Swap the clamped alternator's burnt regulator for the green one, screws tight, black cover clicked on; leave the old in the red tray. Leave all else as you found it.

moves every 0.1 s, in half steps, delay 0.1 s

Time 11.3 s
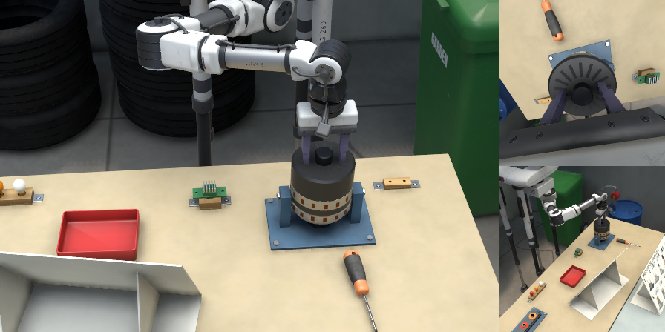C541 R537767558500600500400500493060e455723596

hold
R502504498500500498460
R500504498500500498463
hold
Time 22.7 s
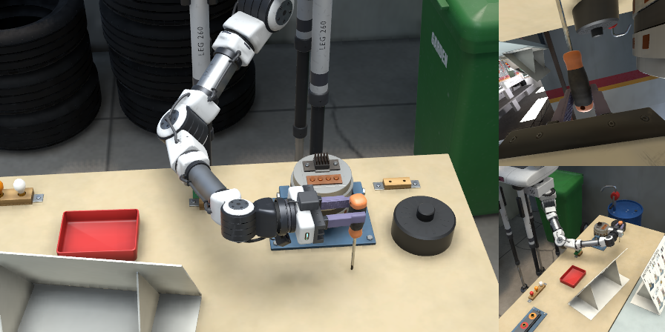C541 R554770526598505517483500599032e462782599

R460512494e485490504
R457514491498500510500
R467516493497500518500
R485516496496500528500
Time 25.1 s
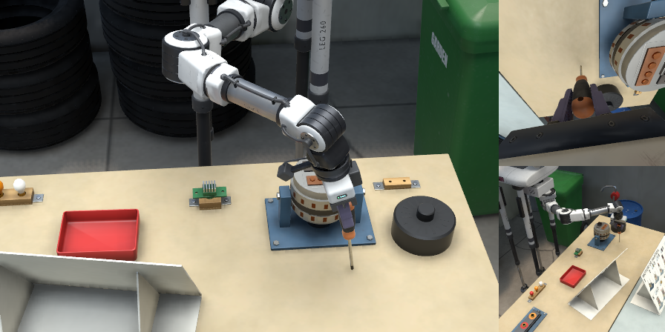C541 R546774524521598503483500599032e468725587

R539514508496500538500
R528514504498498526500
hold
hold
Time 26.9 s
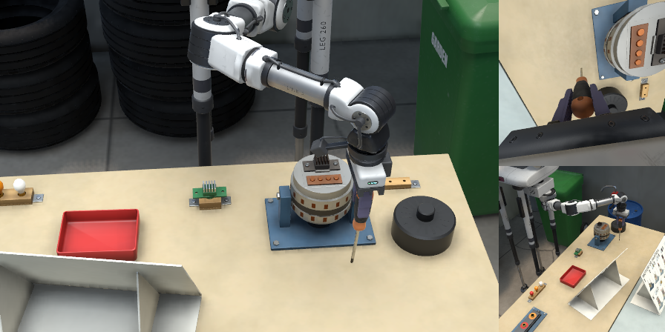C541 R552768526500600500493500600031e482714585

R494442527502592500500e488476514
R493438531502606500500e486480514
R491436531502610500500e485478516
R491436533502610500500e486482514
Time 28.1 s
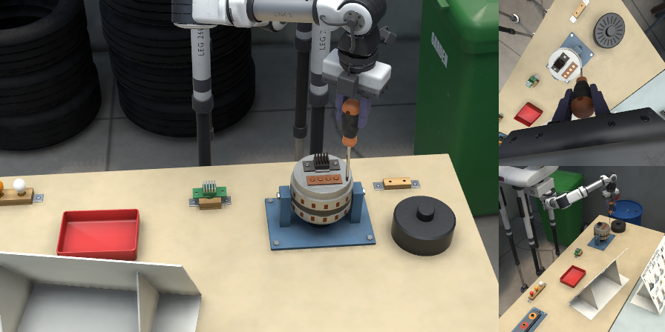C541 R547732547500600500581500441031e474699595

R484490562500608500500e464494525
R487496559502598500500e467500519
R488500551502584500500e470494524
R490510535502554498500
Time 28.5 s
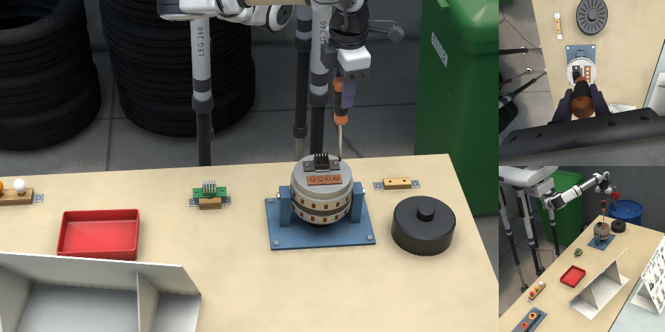C541 R543730560500600500519500402031e467698600

R495518517500526500500
R499516506500510500500
hold
hold
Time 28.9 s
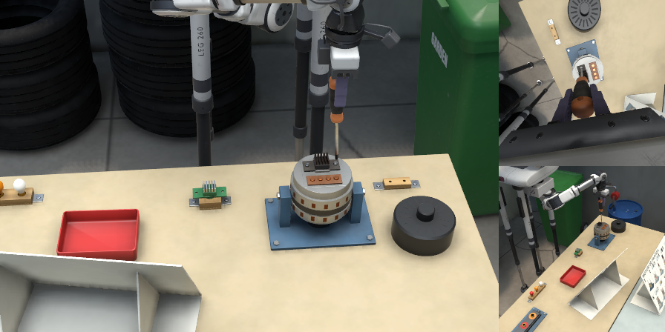C541 R543733563500600500500500400031e463697602

hold
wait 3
R500506502
R498514502
R498516502
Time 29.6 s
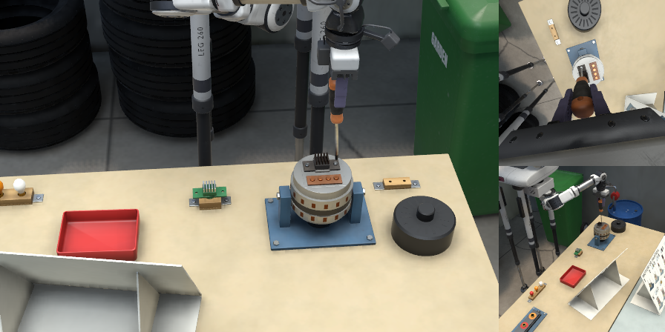C541 R542734563500600500500500400031e463698602

R500514500
R500510500
R500506500500496500500
R500506498500472500500
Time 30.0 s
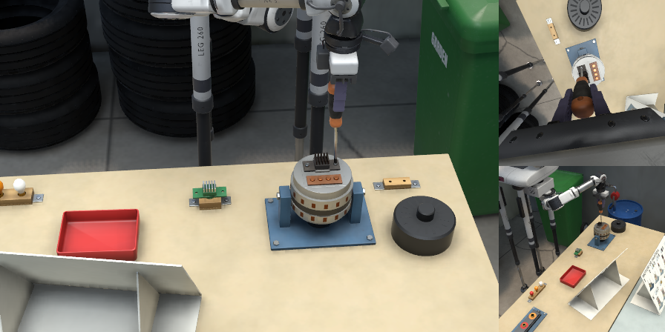C541 R542736564500600499501499400031e462699602

R501506496502444500500
R501506494500414500500e502538476
R501506494500394500500
R503506494500382500500e507548471
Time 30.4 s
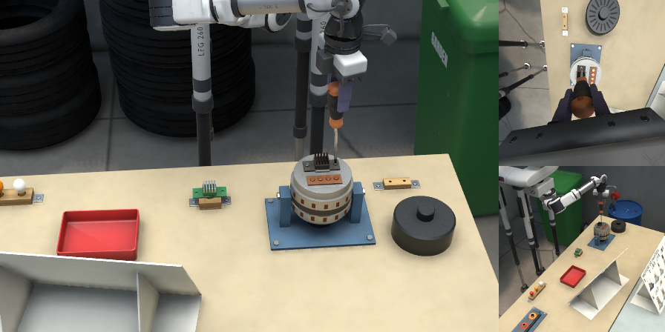C541 R542736563500600500545500411031e463703599

R505506495500380500500e506522485
R505506497500380500500e506510491
R507506497500380500500e505500497
R506506499500380502500e505508493
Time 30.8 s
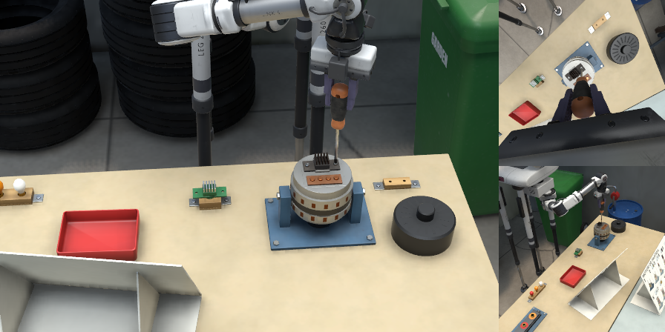C541 R543736562500600500597500476031e464709595

R506506499500380502500e505502497
R506506501500380500500e502500498
R504506503500380500500e500502498
R504506503498380500500e500500500
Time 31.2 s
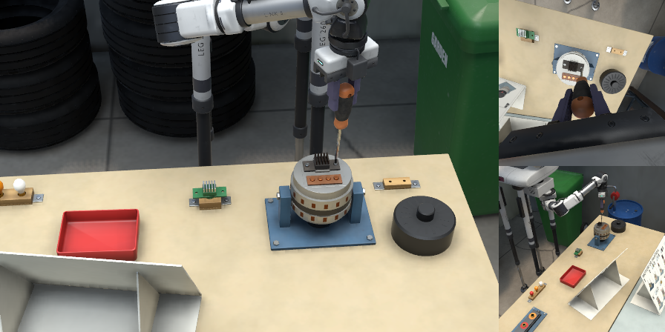C541 R545736562500600500582500558031e465709595

R504506503500380502500e501508496
R503506505500380502500e500502500
R501506504498380500500e498506498
R499506504498380500500e495500503
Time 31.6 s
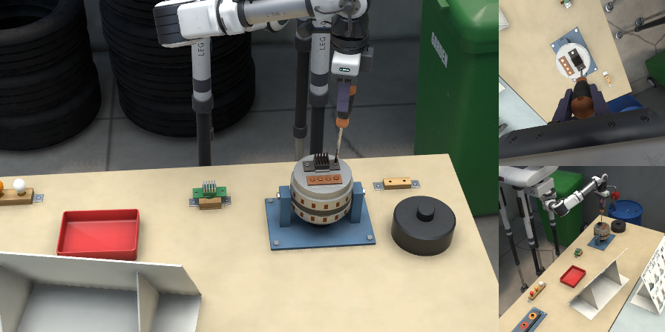C541 R545736563500600500509500600031e465709594

R499506504500380500500e496502501
R497506504500380500500e495500503
R497506504498380500500e493500505
R495506503498380500500e494506501
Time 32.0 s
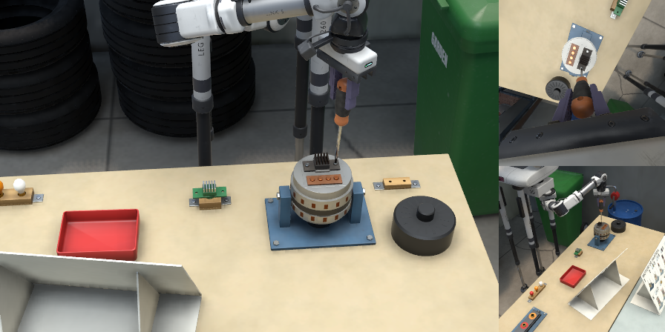C541 R545736564500600500431500572031e465709595

R496506501498380500500e493502503
R496506499500380500500e496506499
R494506499500380500500e495502503
R494506497500380500500e493496507
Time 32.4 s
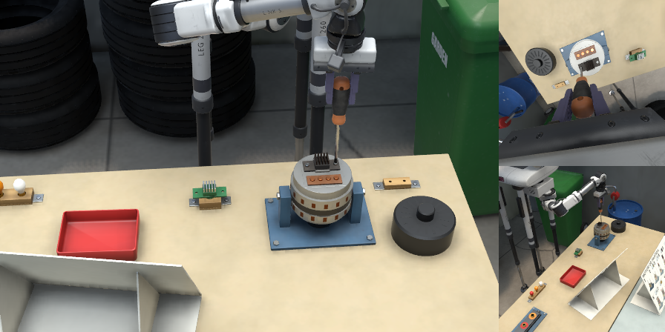C541 R544736565500600500400500495031e464709595

R494506497500388500500e493502503
R498506498500428500500
R500506498500470500500
hold
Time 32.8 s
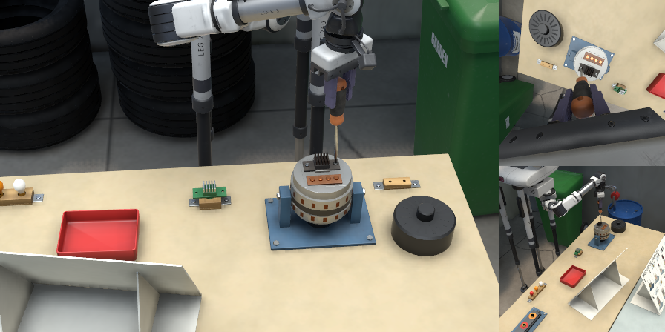C541 R543736565500600500423500436031e463709596

hold
R500494500
R500486500500508500500
R502486500500550500500e502470514
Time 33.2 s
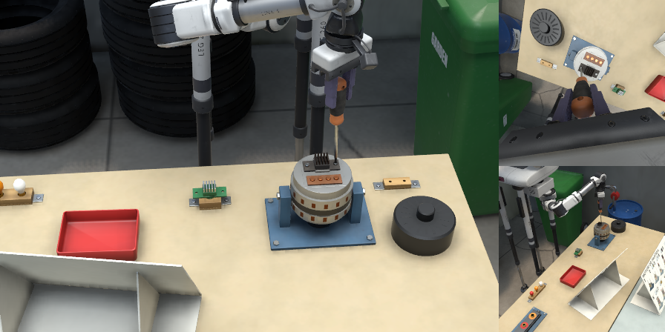C541 R543735565500600500423500436031e463710595

R506494503500594500500e498454526
R508498503500616498500e499446530
R506500501500620498500e501464520
R504500499500622500500e505482509
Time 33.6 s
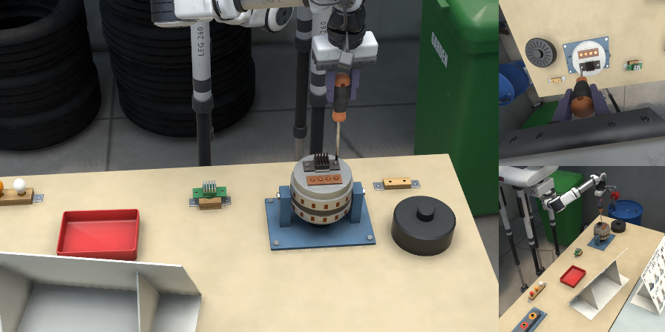C541 R544734565500600500400500497031e463702600

R506500499502622500500e506496499
R507500497502620498500e507504493
R505500495500620498500e503504494
R503500494500622500500e505500497
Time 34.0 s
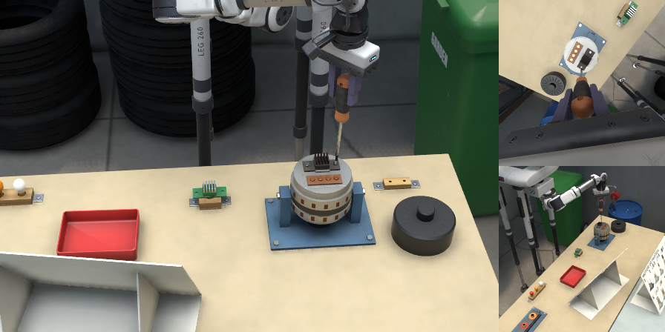C541 R545734564500600500433500575031e464700600

R503500494500622500500e505504495
R501500494502622500500e502498500
R499500494502622498500e502498500
R497498495500622500500e498504498
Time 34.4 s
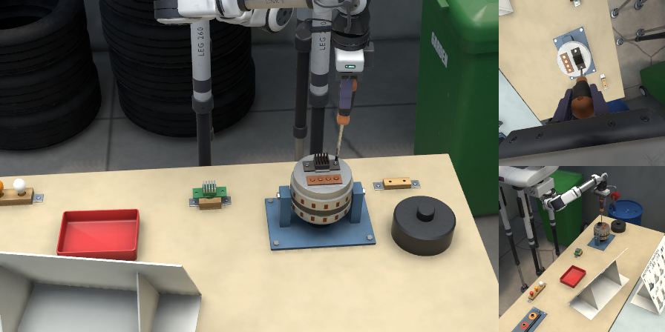C541 R545734563500600500516500599031e465700600

R497500495500622500500
R497500495500622500500e500498502
R496500497500622500500e496508497
R494500497500620498500e496506499
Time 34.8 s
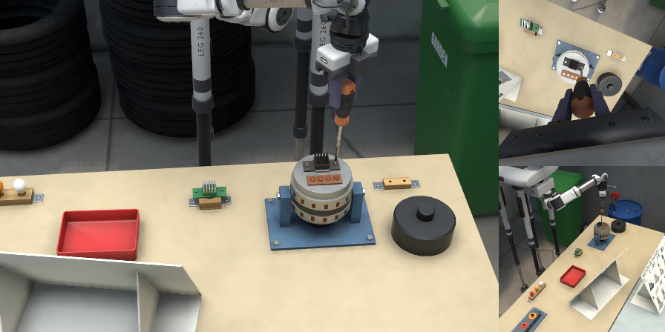C541 R544734562500600500586500551031e465699600

R494500499500620498500e496502501
R494500501500622498500e495500503
R493500503502622500500e495496505
R493500503502622500500e496502501
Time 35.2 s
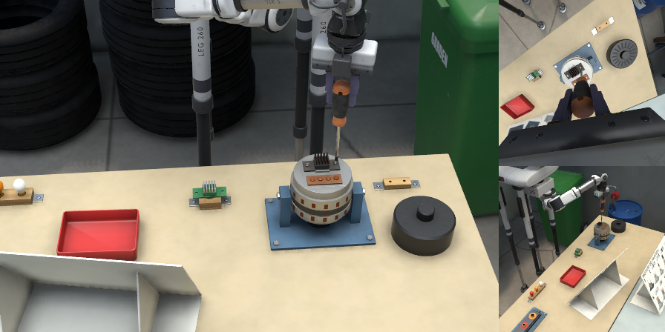C541 R543734562500600500594500466031e464700600

R495500503500614500500
R500508502500574500500
R500514502500524500500
R500512498500478500500
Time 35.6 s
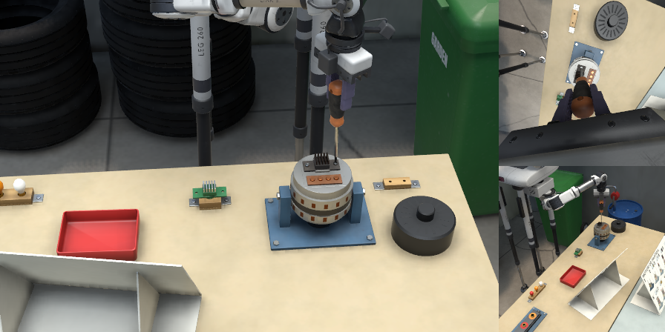C541 R543735563500600500554500416031e463698602

R500506498500444500500
R503504496500416500500
R505504497500394500500e503532478
R505504497500386500500
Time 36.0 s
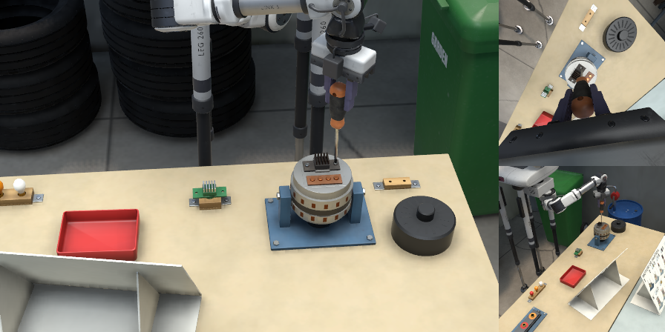C541 R543736562500600500585500448031e463703599

R506504499500384500500e508536477
R506504499500382500500e506516489
R506504499500382500500e503512492
R506504503500382500500e502502498
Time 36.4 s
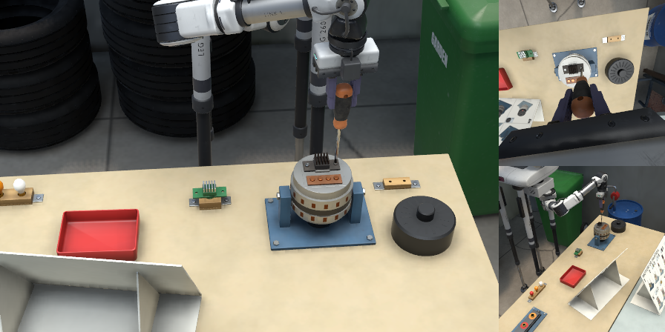C541 R544736562500600500596500528031e465708595

R506504503500382500500e502502498
R503504505500384500500e500496502
R503504505500384500500e501506496
R501504504500382500500e498506498
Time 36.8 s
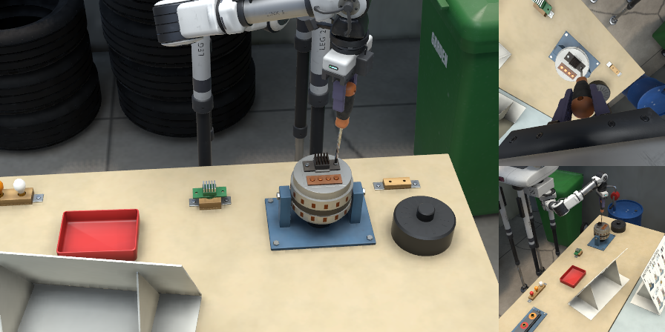C541 R545736563500600500544500590031e465709595

R501504504500382500500e498500502
R499504504500382500500e495500503
R497504506498382500500e495496505
R497504504498382500500e494508499
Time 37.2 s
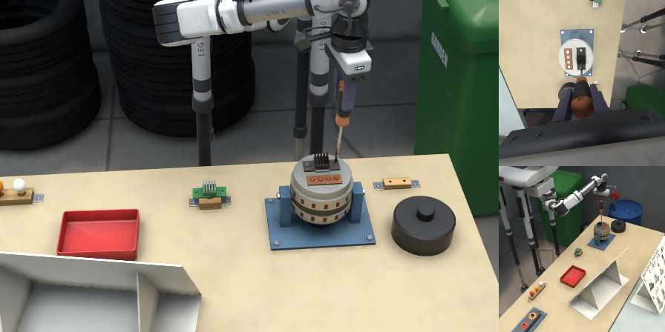C541 R545736564500600500462500592031e465709595

R497504504500384500500e496504501
R496504501500384502500e498504500
R496504501500382500500e493502503
R494504501500382500500e493498505
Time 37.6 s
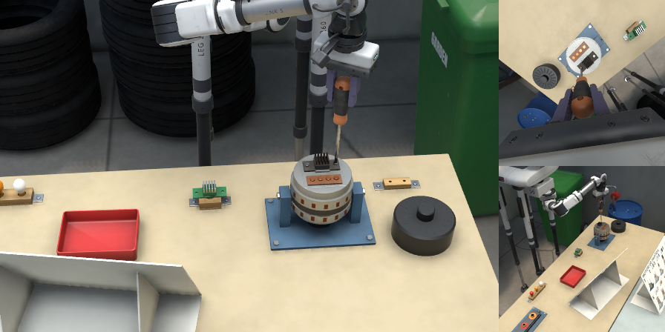C541 R544736565500600500406500534031e464709595

R494504499498382500500e493502503
R494504497500382500500e495500503
R495504495500390500500e498508498
R496504497500430500500
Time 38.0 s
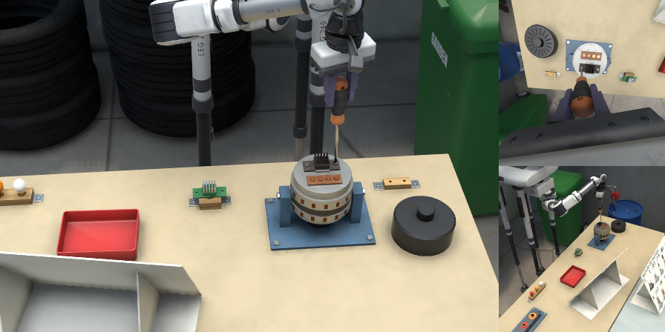C541 R543736565500600500412500453031e463709596

R500504500500472500500
R500504500
hold
R500502498
R500494500
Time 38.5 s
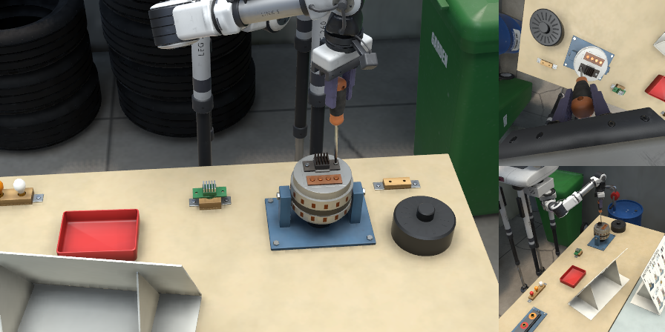C541 R543736565500600500424500435031e463710595

R500486500500508500500
R502486502500548500500e500470514
R506494503500592500500e498452526
R506500503500616500500
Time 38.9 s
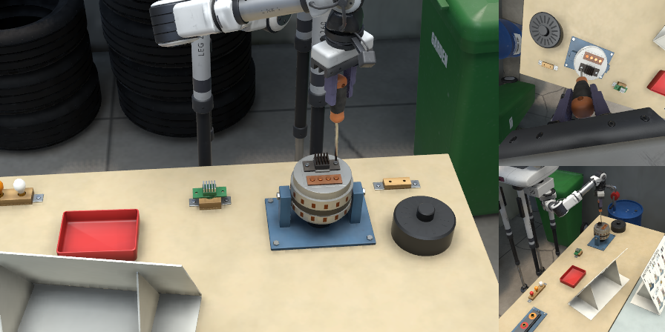C541 R543734565500600500416500446031e464708596

R506500501500622500500
R506500499500622498500e504474515
R506500499500622498500e504494501
R505500497500622500500e505502495
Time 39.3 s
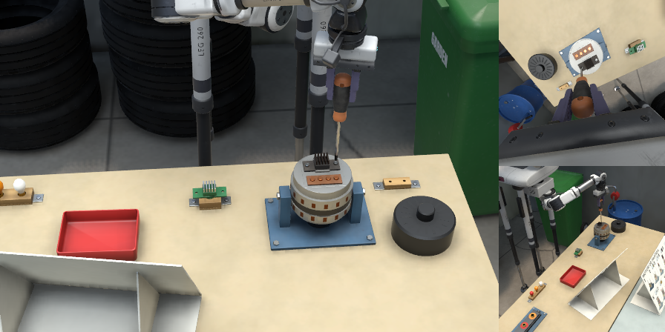C541 R544734565500600500404500529031e464699601

R505500495502620500500e507498497
R505500495502620500500e505502495
R503498494500622500500e503508492
R501500494500622500500
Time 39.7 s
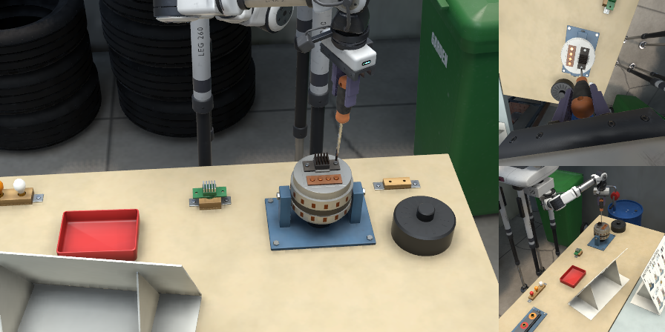C541 R545734564500600500461500592031e465699600

R499500494500622498500e500498502
R499498496500622498500e498504498
R497500495500622498500e500504498
R497500495502622500500e500500500
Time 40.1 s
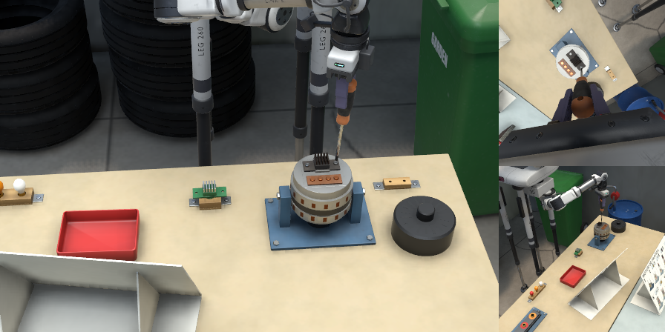C541 R545734563500600500547500588031e465700600

R494500497502622500500e498500502
R494500497500622500500e496500501
R494500499500622500500e496506499
R494500501500620498500e495498505
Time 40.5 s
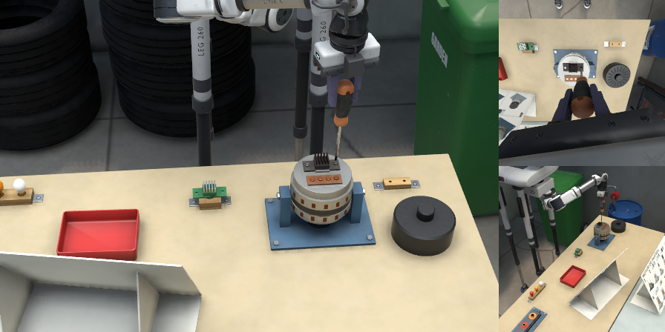C541 R544734562500600500598500520031e465700600

R494500501500620498500e495498505
R493498503500622500500e496502501
R495500503500614500500e495500503
R498508502500574500500
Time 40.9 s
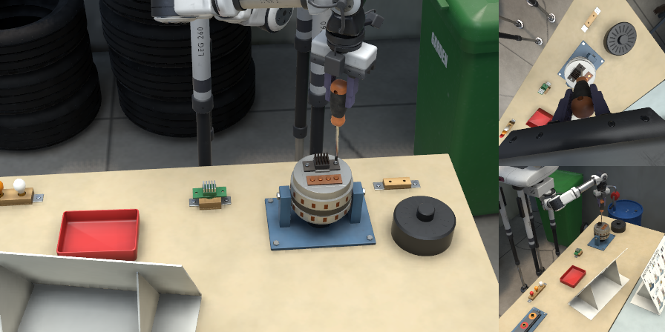C541 R543734562500600500578500437031e464700601

R500514502500524500500
R502512500500478500500
R503506496500446500500
R503504496500416500500e503530480
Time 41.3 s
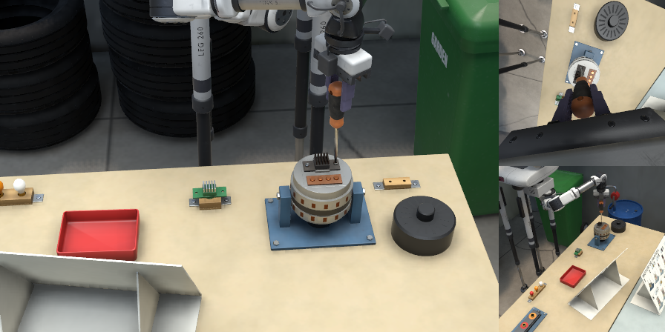C541 R543736563500600499560500420031e463701601

R505504497500394500500e505528481
R505504497500384500500
R507504497500382500500e508534477
R506504499500384500500e504514490
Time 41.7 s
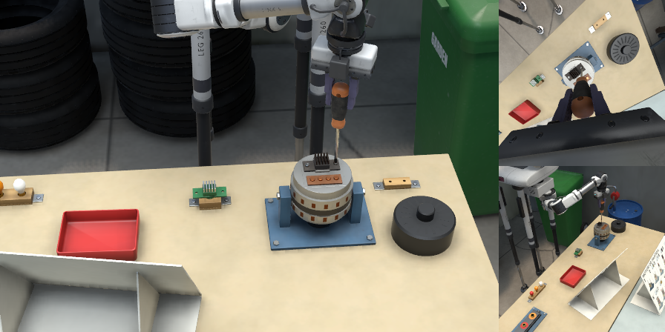C541 R544736562500600499597500476031e464707596

R506504501500384500500e503508494
R506504503500382500500e502502498
R504504503500382500500e500498502
R504504503500382500500e500502500
